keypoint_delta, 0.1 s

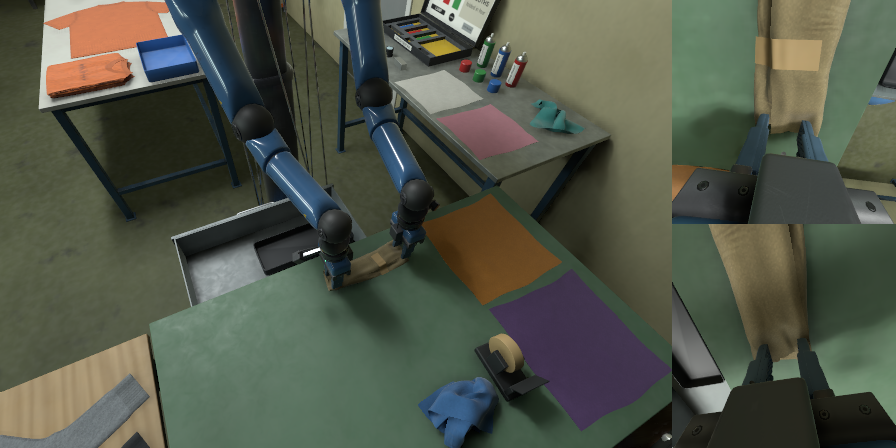R 7 825 477, 0 100 0, 42 0 -91, 32. L 204 825 575, 0 100 1, -43 -1 90, 36. Base. Camera 1007, 1 78 63, 100 -2 0

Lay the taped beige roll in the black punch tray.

R500505500500501500500501500 L500505501500501500500501500 B500500500
